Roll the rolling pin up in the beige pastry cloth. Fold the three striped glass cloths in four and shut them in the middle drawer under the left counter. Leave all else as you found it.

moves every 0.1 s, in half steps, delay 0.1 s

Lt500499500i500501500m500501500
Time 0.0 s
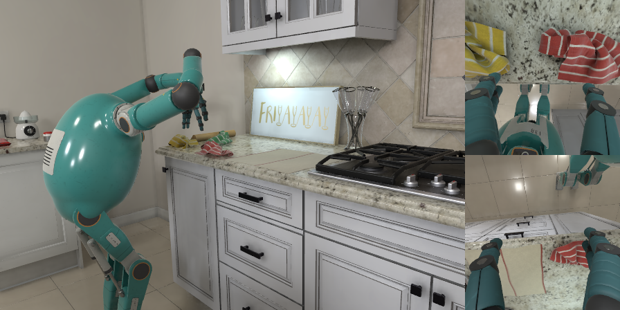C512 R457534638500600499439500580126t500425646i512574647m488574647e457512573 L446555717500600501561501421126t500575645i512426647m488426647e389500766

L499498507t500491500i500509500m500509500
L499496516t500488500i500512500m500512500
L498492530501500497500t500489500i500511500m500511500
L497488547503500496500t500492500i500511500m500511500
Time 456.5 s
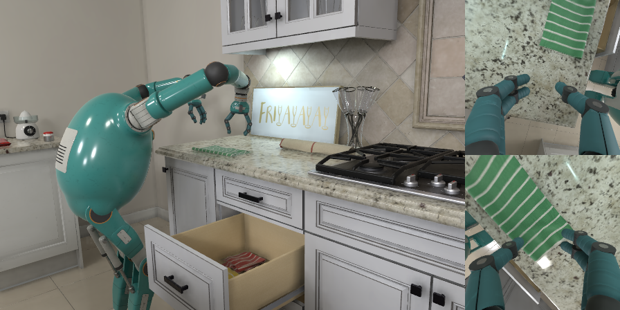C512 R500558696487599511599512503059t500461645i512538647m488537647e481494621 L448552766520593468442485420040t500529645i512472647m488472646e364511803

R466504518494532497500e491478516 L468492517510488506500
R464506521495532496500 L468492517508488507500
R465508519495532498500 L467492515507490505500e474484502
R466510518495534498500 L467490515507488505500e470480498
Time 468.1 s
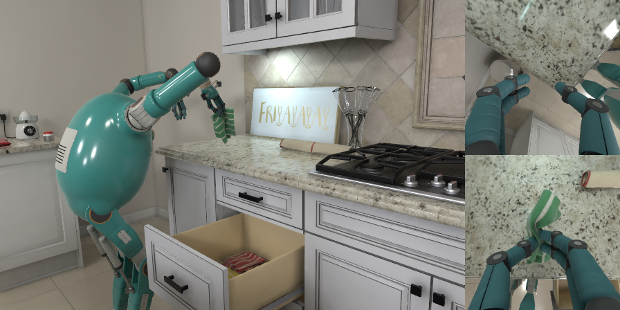C512 R480537704541584535566499425000t500485645i512502645m488502646e474485613 L422547778513599494470498405040t500529645i512472647m488472646e344503804

R503496496524498472500
R500496496520498474500
R501498497514500484500
hold
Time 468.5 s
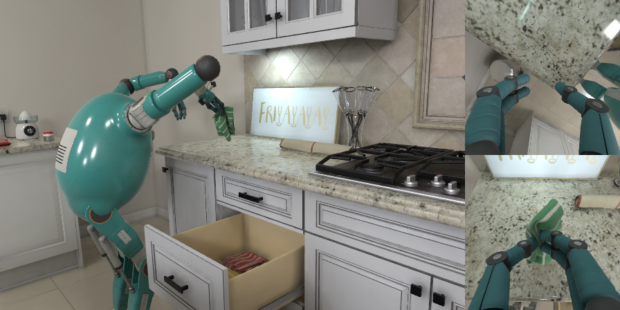C512 R481536703556568547566497425000t500485645i512502645m488502646e474489607 L422547778513599494470498405040t500529645i512472647m488472646e344503804

hold
hold
hold
hold
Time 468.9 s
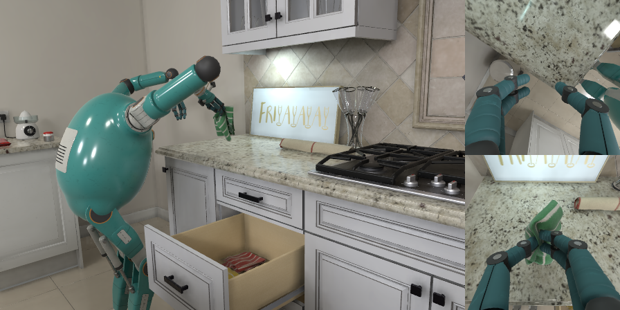C512 R482536703557567548566498425000t500485645i512502645m488502646e474489607 L422547778513599494470498405040t500529645i512472647m488472646e344503804

hold
hold
hold
hold
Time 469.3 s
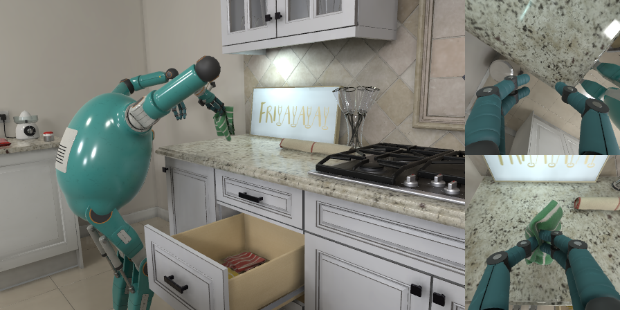C512 R482536703557567548566498425000t500485645i512502645m488502646e474489607 L422547778513599494470498405040t500529645i512472647m488472646e344503804

hold
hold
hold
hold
